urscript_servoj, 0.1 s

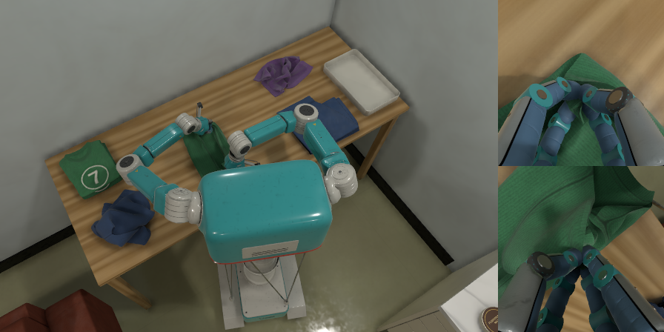R joints 84 10 -67 112 82 -89 2, 241 87 906, -7 18 -98, -39 90 20, 0, tips 0 -7 124, 7 0 128, 0 7 128, -8 0 126. L joints 53 49 -56 98 -119 54 -10, 552 156 811, 42 -42 -81, 27 -79 55, 1, tips 0 5 123, 9 0 123, 0 -10 121, -8 0 123. Torso joints 389. Base. Camera -494 128 2351, 47 -7 -88, -15 -99 0
servoj([1.4623, 0.1710, -1.1672, 1.9527, 1.4276, -1.5550, 0.0403]) # right
rq_move(255) # right
set_thumb([0.000, -0.007, 0.124]) # right
set_index([0.007, 0.000, 0.128]) # right
set_middle([0.000, 0.007, 0.128]) # right
set_ring([-0.008, 0.000, 0.126]) # right
servoj([0.9198, 0.8563, -0.9710, 1.7179, -2.0703, 0.9372, -0.1685]) # left
rq_move(253) # left
set_thumb([0.000, 0.005, 0.123]) # left
set_index([0.009, 0.000, 0.123]) # left
set_middle([0.000, -0.010, 0.121]) # left
set_ring([-0.008, 0.000, 0.123]) # left
set_torso([0.389])
set_base([0.000, 0.000, 0.0000])

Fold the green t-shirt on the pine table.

servoj([1.4555, 0.1886, -1.1655, 1.9681, 1.4262, -1.5563, 0.0538]) # right
set_thumb([0.000, 0.027, 0.092]) # right
set_index([-0.046, 0.000, 0.069]) # right
set_middle([0.000, -0.047, 0.069]) # right
set_ring([0.036, 0.000, 0.072]) # right
servoj([0.9367, 0.8283, -0.9787, 1.6910, -2.0631, 0.9392, -0.1862]) # left
rq_move(255) # left
set_thumb([0.000, -0.028, 0.093]) # left
set_index([-0.032, 0.000, 0.077]) # left
set_middle([0.000, 0.028, 0.082]) # left
set_ring([0.034, 0.000, 0.076]) # left
set_base([0.000, -0.001, 0.0243])
